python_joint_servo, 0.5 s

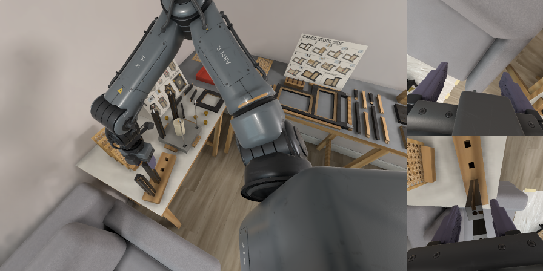R joints -42 134 24 122 -52 13 71, 406 -328 229, -1 0 -100, -99 16 0, 52. L joints 44 -11 -6 64 -11 -109 23, 634 97 176, 0 0 -100, 0 -100 0, 94. Torso joints 532. Base. Head -86 55. Camera 165 -72 795, 4 -58 -82, -100 -7 0
right.servo_j([-0.731, 2.333, 0.428, 2.134, -0.912, 0.236, 1.235])
right.gripper.move(0.052)
left.servo_j([0.769, -0.192, -0.102, 1.115, -0.200, -1.907, 0.396])
left.gripper.move(0.094)
torso.move(0.532)
base.move(0.000, 0.000, 0.000)
head.move(-1.501, 0.953)

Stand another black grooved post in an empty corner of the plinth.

right.servo_j([-0.822, 2.341, 0.419, 2.112, -0.857, 0.167, 1.231])
head.move(-1.499, 0.953)
